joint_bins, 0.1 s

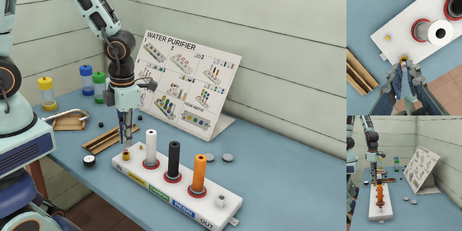R joints 15 11 -34 137 12 33 -38, 247 -229 947, 1 0 -100, -34 -94 0, 11. Torso joints 377. Base. Camera -239 -770 1471, 68 52 -52, 63 -78 4

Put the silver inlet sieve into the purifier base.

128 129 128 128 129 127 127 15 128 128 128 128
